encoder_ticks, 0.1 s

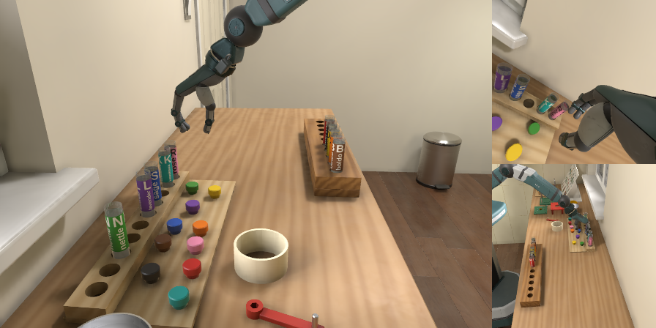R joints -9 47 78 19 0, 746 129 156, -1 0 -100, 99 17 -1, 38, tips 15 20 124, 24 73 125, 7 74 125. Torso joints 687. Base. Camera 257 750 394, 46 -80 -39, -87 -50 -1
1941,2579,2936,2261,2045,38,15,20,124,24,73,125,7,74,125,687,0,0,2048

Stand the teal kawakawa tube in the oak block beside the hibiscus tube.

1910,2646,2818,2306,2048,38,15,20,124,24,74,125,7,74,125,687,0,0,2048
